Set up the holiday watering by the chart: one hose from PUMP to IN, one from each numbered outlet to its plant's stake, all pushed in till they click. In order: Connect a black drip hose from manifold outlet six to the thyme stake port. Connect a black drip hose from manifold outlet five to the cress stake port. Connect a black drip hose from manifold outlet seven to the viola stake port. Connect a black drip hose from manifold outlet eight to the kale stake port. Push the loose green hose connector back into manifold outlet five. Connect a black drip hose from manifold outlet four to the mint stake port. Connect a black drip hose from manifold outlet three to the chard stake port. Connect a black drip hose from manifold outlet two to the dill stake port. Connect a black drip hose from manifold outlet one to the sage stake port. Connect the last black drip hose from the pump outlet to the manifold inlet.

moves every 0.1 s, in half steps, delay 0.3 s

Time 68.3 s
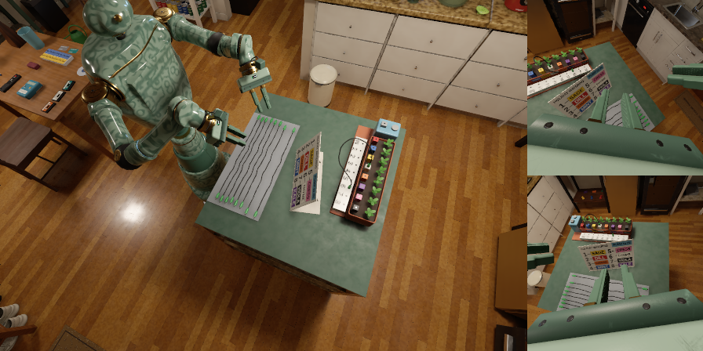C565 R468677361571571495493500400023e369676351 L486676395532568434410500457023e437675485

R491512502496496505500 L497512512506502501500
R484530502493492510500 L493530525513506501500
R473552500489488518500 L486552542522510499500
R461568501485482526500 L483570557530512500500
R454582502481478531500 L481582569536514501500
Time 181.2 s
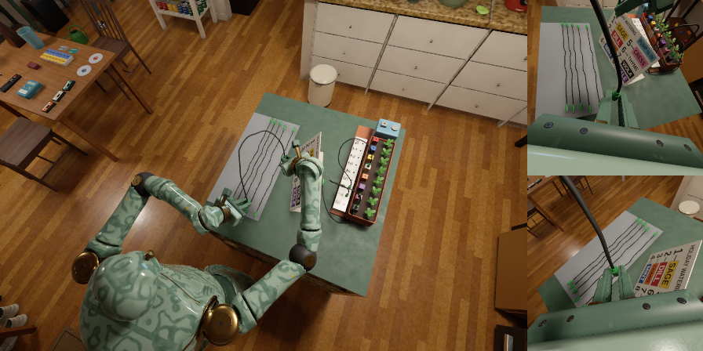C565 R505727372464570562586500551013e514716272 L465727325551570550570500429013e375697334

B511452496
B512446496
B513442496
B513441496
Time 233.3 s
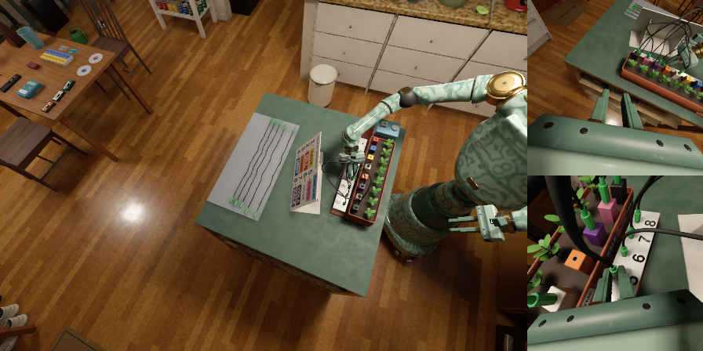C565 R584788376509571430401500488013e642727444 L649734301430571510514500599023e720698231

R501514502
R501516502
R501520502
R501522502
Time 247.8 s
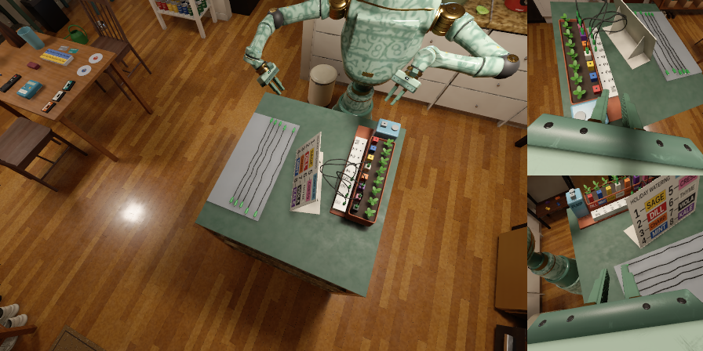C565 R497738476558571460444500417023e496702563 L622734445446571454435500576023e723698452

B500452491
B500449490
B500447489
B500445489
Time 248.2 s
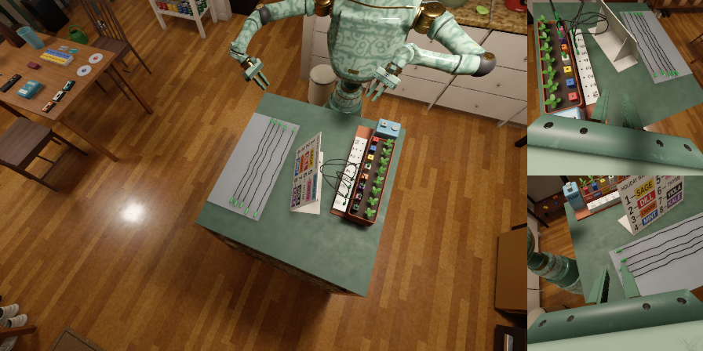C565 R478738486557571459442500419023e479702573 L601734452445571455437500578023e704698456

B500444489
B500443489
B500442489
B501442489
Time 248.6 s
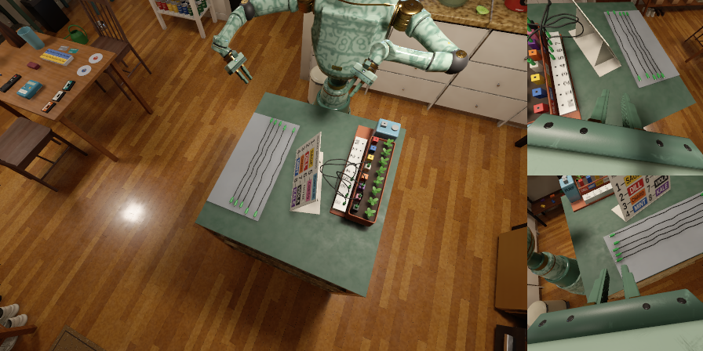C565 R455739499556571457439500421023e459702586 L577734461443571457440500580023e680698462

B501442488
B500442488
B500443489
B500444489
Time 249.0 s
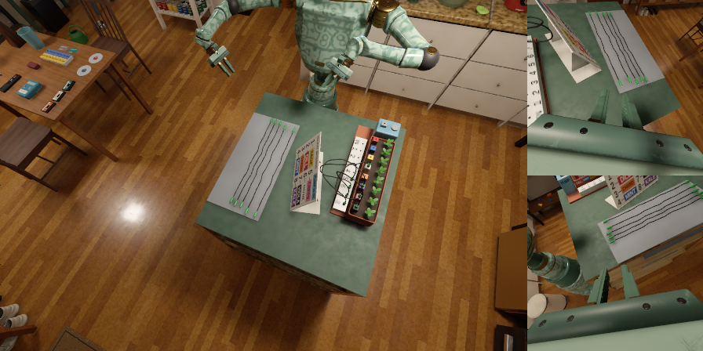C565 R430739514555571455437500423023e438702600 L551734472442571459442500582023e655698469

B500445489
B500447490
B500449490
B500452491
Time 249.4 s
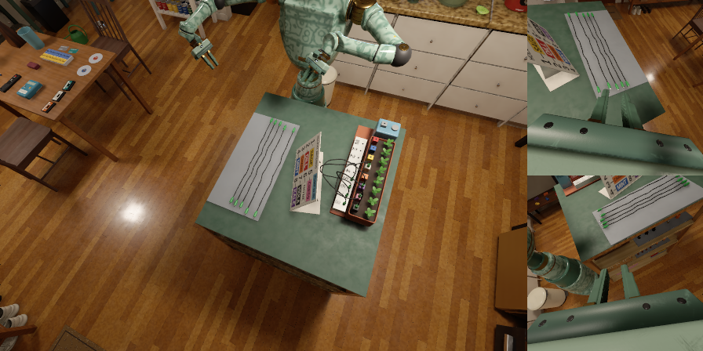C565 R407739530553571453434500425023e417702615 L526734483441571461445500584023e629698477

B500454491
B500457491
B500460492
B501464493
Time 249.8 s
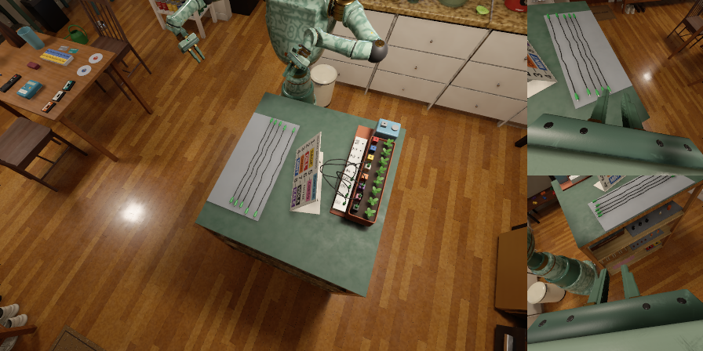C565 R386739544552571452432500427023e399702630 L505734494440571463447500585023e607698485

B501467494
B500471494
B500475495
B500479496
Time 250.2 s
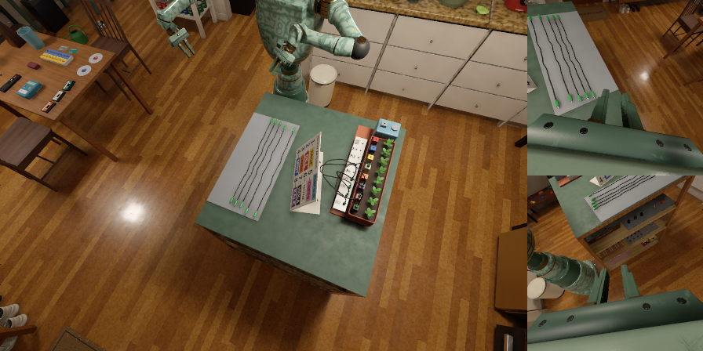C565 R371739555551571450430500428023e385702641 L488734503439571464449500586023e589698492

B500483497
B500487497
B500491498
hold
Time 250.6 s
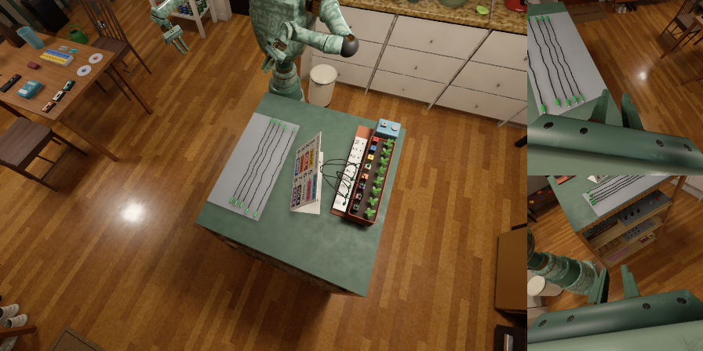C565 R362739563550571450429500429023e376702649 L478734509438571465450500587023e578698497

B501497504
B502493513
B504486525
B506480535
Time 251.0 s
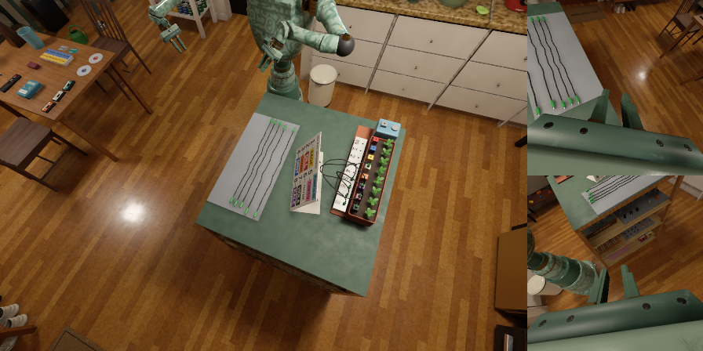C565 R359739565550571450429500430023e373702652 L475734511438571465451500587023e574698498

B507474545
B509469555
B511464564
B512460570
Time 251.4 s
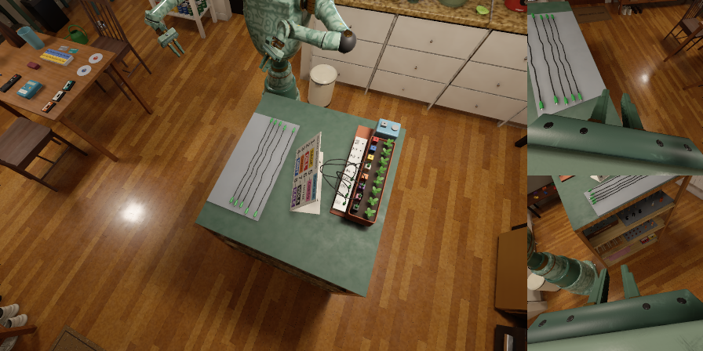C565 R357739555554571454435500424023e365702644 L477734510441571460444500583023e576698505

B513457575
B515455579
B515454581
B515454581
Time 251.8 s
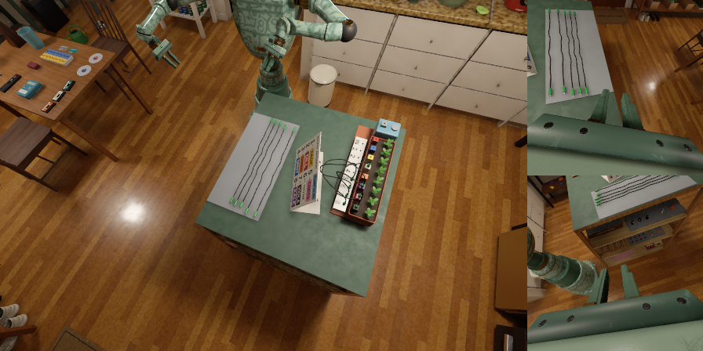C565 R355738531561571465451500413023e347702622 L481734510450571450429500571023e580698523

B515454581
B514455578
B513458573
B512462567
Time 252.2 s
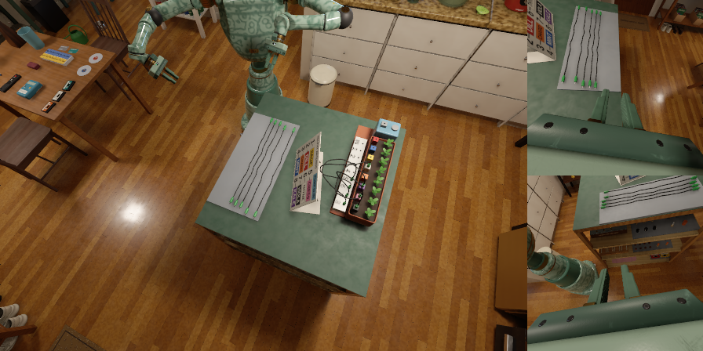C565 R358739502568571480473500404023e329702589 L486734512463571439415500552023e579698547

B510466559
B508471551
B507476541
B505482530
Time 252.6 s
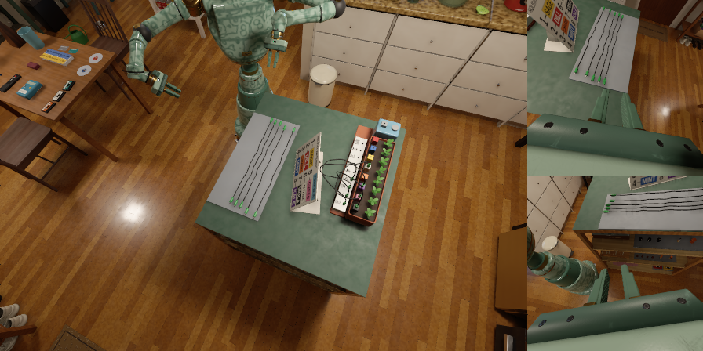C565 R367739478571571495493500400023e320702556 L490734514477571433406500533023e573698568

B503489519
B502495509
B502494509
B503487520
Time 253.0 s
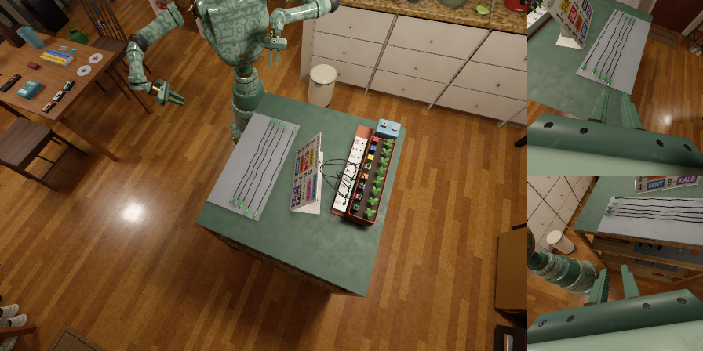C565 R373739467571571502504500400023e318702536 L491734515484571431403500523023e568698580

B506477535
B510469548
B513462559
B515456567
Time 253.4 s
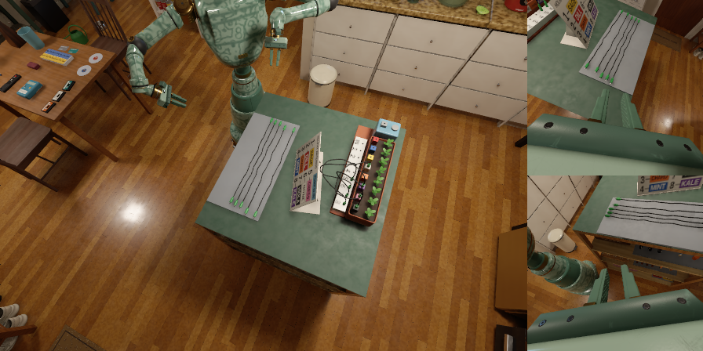C565 R377738461570571506509500400023e318702529 L493734516487570430402500518023e566698583

B516453573
B516452575
B516452574
B515454569
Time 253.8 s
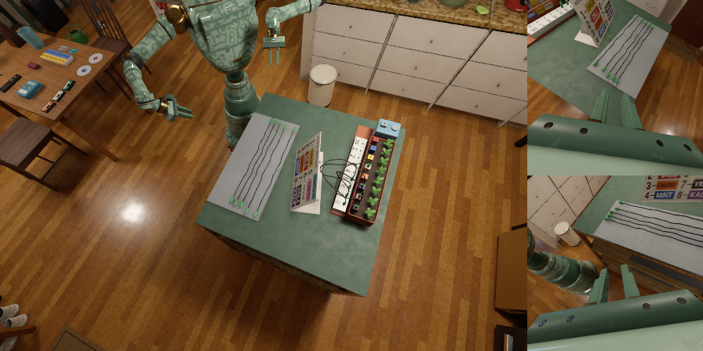C565 R389738442568571519527500404023e319702501 L493734517500571429400500500023e554698596

B513459562
B511466552
B508475539
B505484524
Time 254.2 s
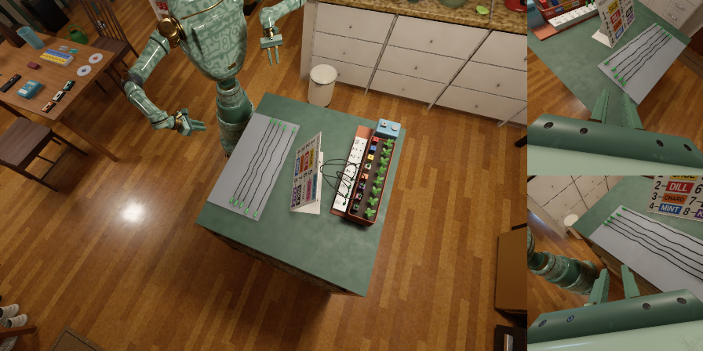C565 R408739424563571533546500411023e328702466 L494734518515571431402500479023e537698609

B502493510
B501495503
B500492503
B501486506
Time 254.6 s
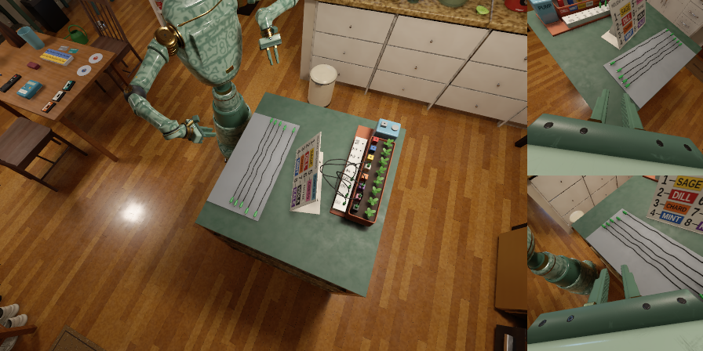C565 R418739416559571539555500416023e335702448 L494734519522571433405500469023e526698614

B501480508
B502474510
B502469513
B503464516
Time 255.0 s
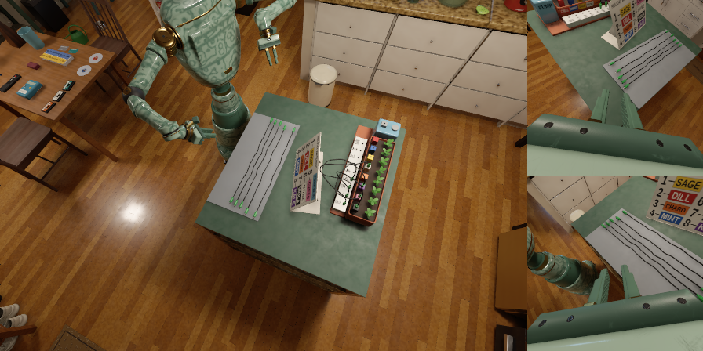C565 R418738413559571539556500417023e335702444 L493734517523570433405500468023e523698613

B503459518
B504455519
B504451520
B505448522
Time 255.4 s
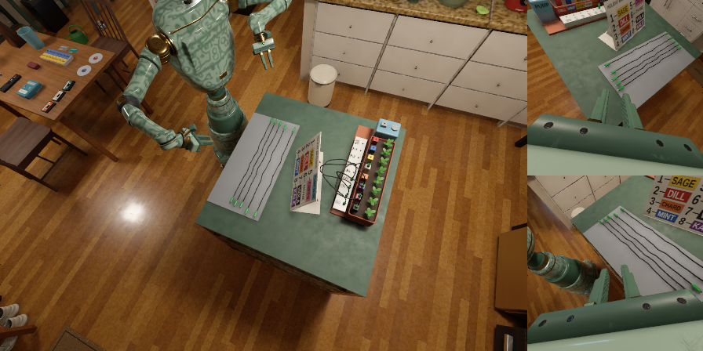C565 R415738404557571542559500419023e331702432 L486734511525570434407500464023e514698608

B505445523
B505443524
B505442525
B505441525
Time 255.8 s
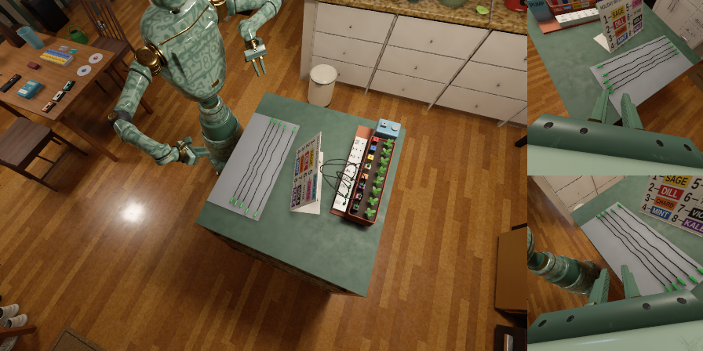C565 R412738388554571545564500423023e327702412 L476734499529571435409500458023e499698598

B505441525
B505442525
B505443524
B505444524
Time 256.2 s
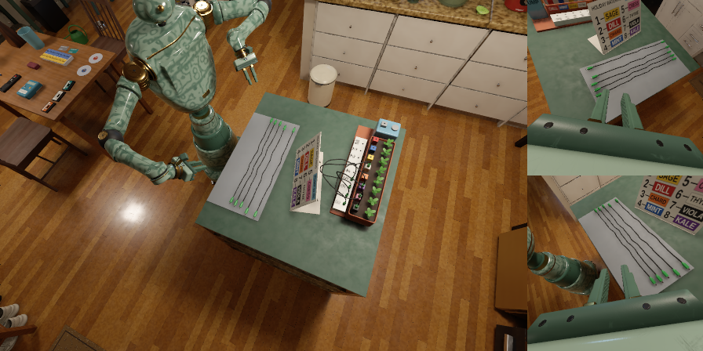C565 R410738370551571549570500428023e324702388 L466734485534571438412500452023e481698586

B505446523
B504449522
B504452520
B504456518
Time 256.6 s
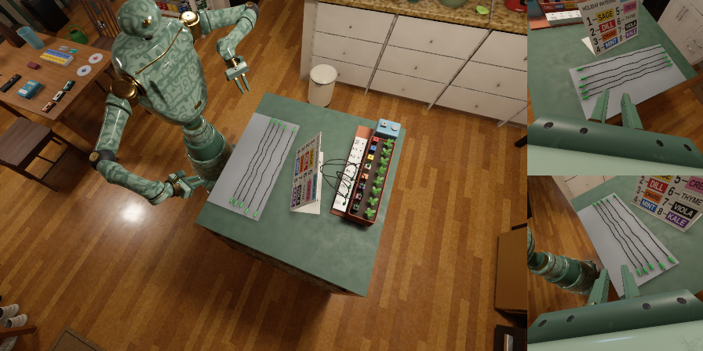C565 R410739352547571553575500433023e322702363 L457734471538571440416500446023e465698573

B503461516
B503466515
B502470513
B502476510
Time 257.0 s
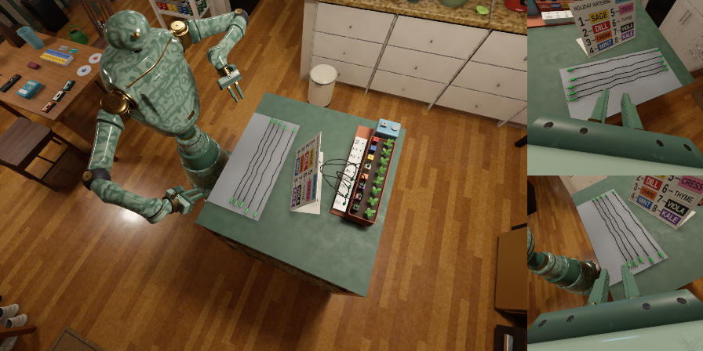C565 R410739337544571555578500438023e322702343 L450734459542571443419500441023e452698560

B501482508
B501488505
B500493503
hold
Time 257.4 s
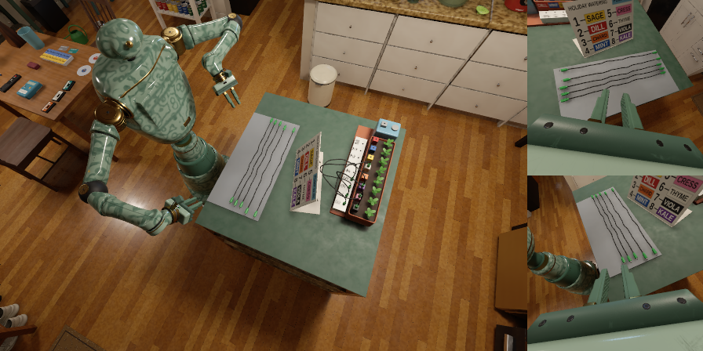C565 R410739328542571557580500440023e322702330 L446734451544571444421500438023e444698552

hold
hold
hold
hold
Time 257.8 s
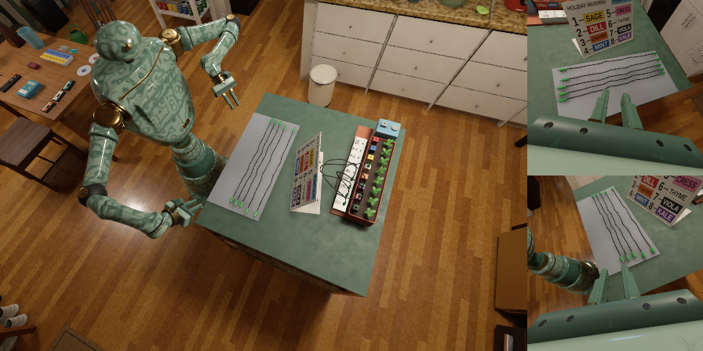C565 R411739327542571557581500441023e323702327 L446734450544571445422500438023e442698550

R501500502 L501500502
R507500510494500502500 L510502507506504501500
R515500521488498507500 L522504513516508501500
R526500538478496514500 L543508525527514503500
R536502548469494518500 L560510535536518506500
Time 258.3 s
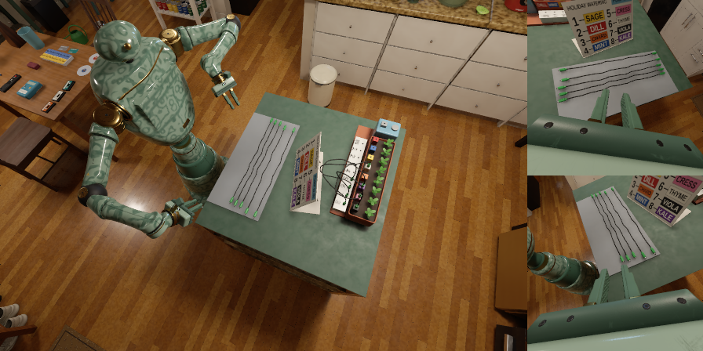C565 R411739327542571557581500441023e323702327 L446734450544571445422500438023e442698550

R544500557463494520500 L570512541542522506500
R545500558461494521500 L572512544546524506500
R543506555459494522500 L569516544546524506500
R538512549459494522500 L564520540546524506500
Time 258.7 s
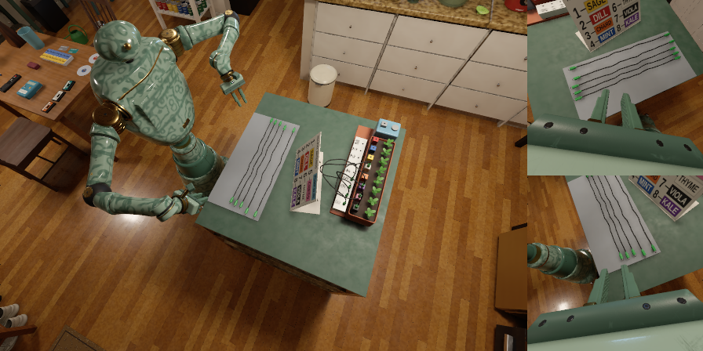C565 R417739335532584544583498444023e328702327 L456736456536583457415510448023e441694552

R529526536459496522500 L552532534548524504500
R518542524461496521500 L537544527548524504500
R509556513461494521500 L524556522548524504500
R506562508461494521500 L517562520548524504500
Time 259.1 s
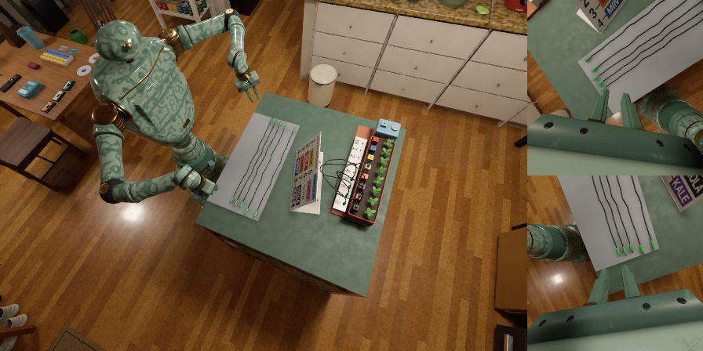C565 R426741346516597518585496448023e345700329 L470740465526595481407519469023e443690548

R505564506461494521500 L516566518547524503500
R505564506459494522500 L516566518545524504500
R505562506459494522500 L516564518545524504500
R505560506459494522500 L516562518547524503500
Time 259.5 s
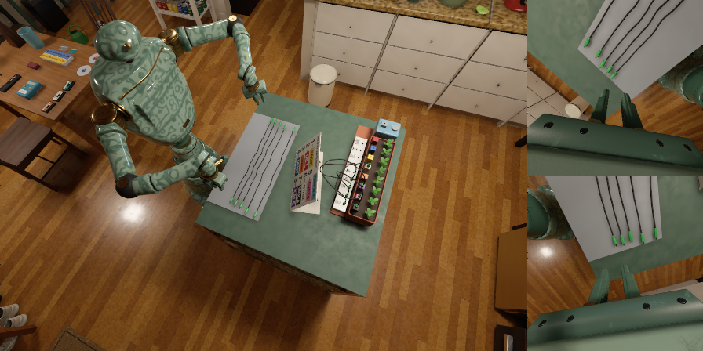C565 R429751349502600493587495451023e358701334 L475751469521598507403522490023e447691536

R505560506461494521500 L517562517547524503500
R505560506461494521500 L517560517545524504500
R506560508463496520500 L516562515544522505500
R506560508466496518500 L516562515542522504500
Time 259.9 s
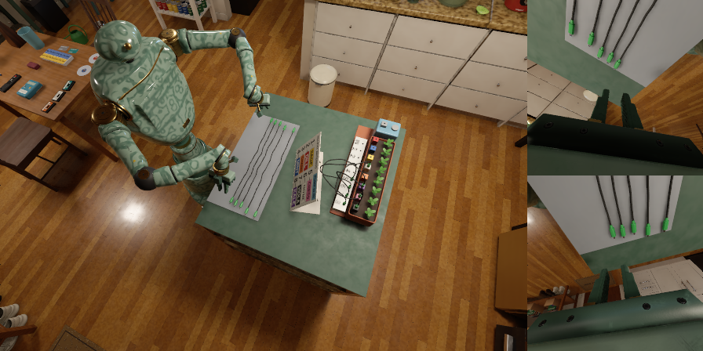C565 R430766350484591461590497457023e371704343 L480766474521590539403516517023e450696522

R505560506475496513500 L513564511533518501500
R502558503484496509500 L508564507520512500500
R500546503 L502550503510506500500
R500530503 L498534501
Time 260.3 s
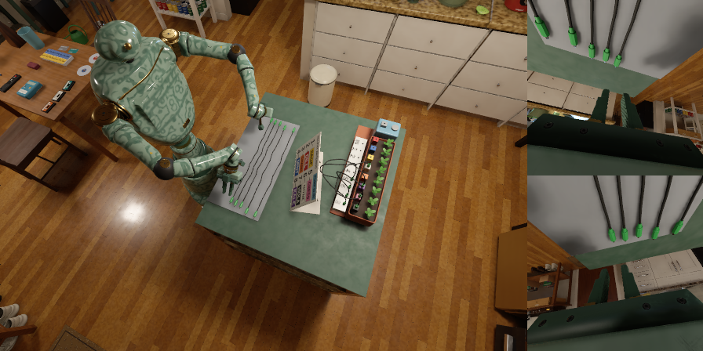C565 R432779352474574439592499460023e383712357 L484779477525575561406503535023e448705507

R498514501 L497518500
R498508501 L499508498
L499502498
hold
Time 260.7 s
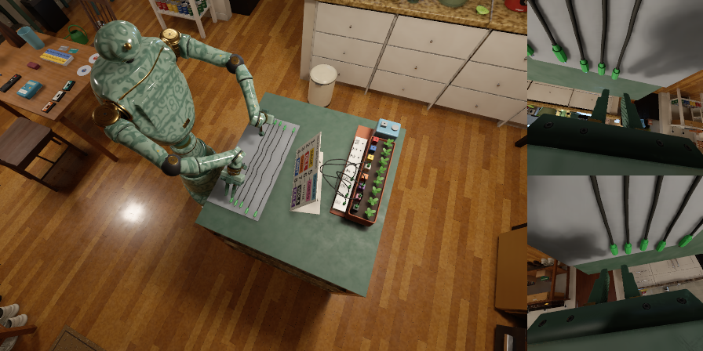C565 R432788352472570435592500461023e386719364 L484789478527571565408499539023e445714500

hold
R499508496500502500500 L502510503
R500520493 L505520506
R500532493500504500500 L505532506
R498538491 L504538505
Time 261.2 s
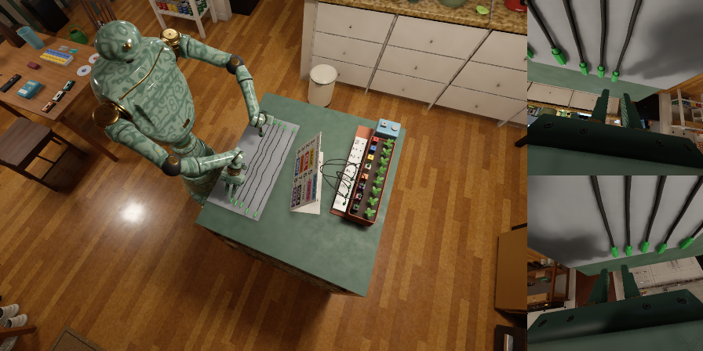C565 R432788352473571435592500461023e386719364 L484789478527571565408500539023e445715500

R498536494 L502534503
R499530498 L500528503
R500518500 L498518501
R500510503 L498512501
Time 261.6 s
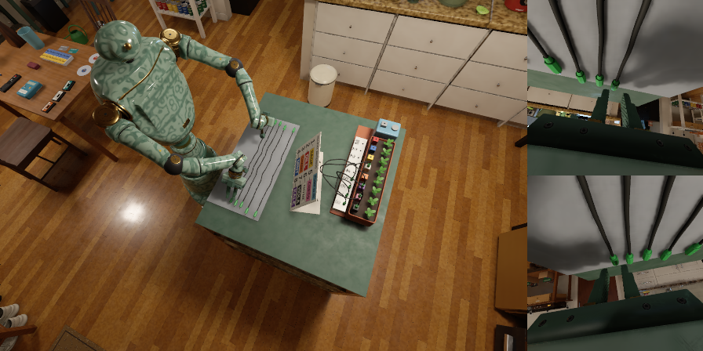C565 R432794350470571436591500459023e386723368 L486796479527571565408500539023e443719498

R501506502
L499506498500500500500
hold
hold
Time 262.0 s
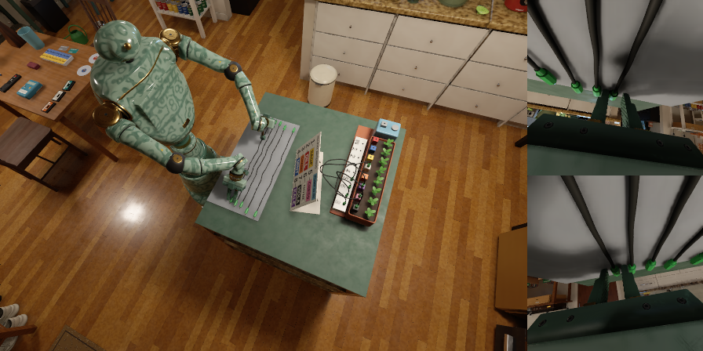C565 R432799350471570435591500459023e386726370 L486800479528571565408500539023e441722497

R500506503502500499478 L499506498498500501478
hold
hold
hold
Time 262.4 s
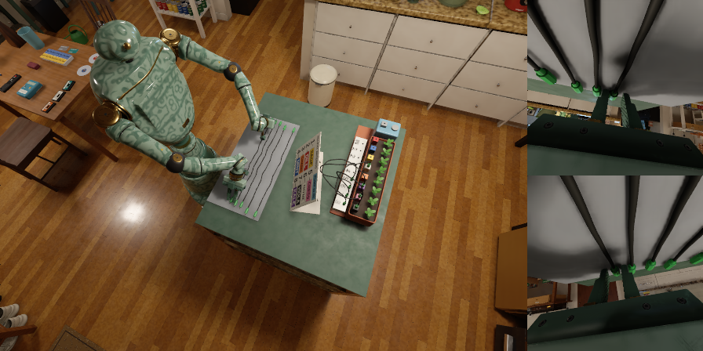C565 R432799350471570435591500459023e386726371 L486800479528570566408501539023e441722496

hold
hold
R498490501 L500490500
R500472503 L499472498
R501442502 L499440496
